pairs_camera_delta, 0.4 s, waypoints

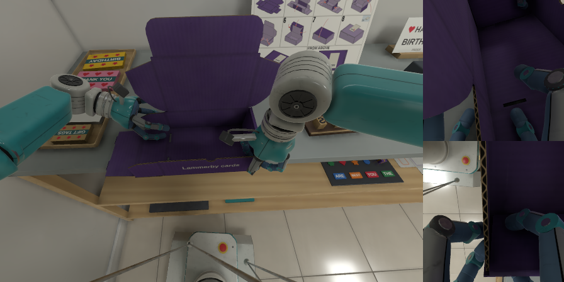R 115 51 391, 0 56 83, 67 -62 42, 12, tips 0 -16 117, 26 0 120, 0 10 116, -10 0 116. L -125 -50 449, 91 26 33, 20 42 -88, 62, tips 0 38 123, 37 0 123, 0 -38 123, -37 0 124. Base. Head 3 56. Camera 1184, 0 -57 -82

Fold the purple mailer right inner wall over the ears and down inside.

R: position x=-4 y=+1 z=+4 rotation rx=-0.2 ry=+0.0 rz=+0.0 grip=+13 thumb thumb_x=+0 thumb_y=-5 thumb_z=+4 index index_x=+2 index_y=+0 index_z=+1 middle middle_x=+0 middle_y=+5 middle_z=+5 ring ring_x=-5 ring_y=+0 ring_z=+5 | L: position x=-1 y=+7 z=+6 rotation rx=+0.3 ry=+0.3 rz=-0.2 grip=+1 thumb thumb_x=+0 thumb_y=+1 thumb_z=+0 index index_x=-2 index_y=+0 index_z=+0 middle middle_x=+0 middle_y=+0 middle_z=+0 ring ring_x=-21 ring_y=+0 ring_z=-1 | base forward=+0 left=+0 turn_left=+0.0
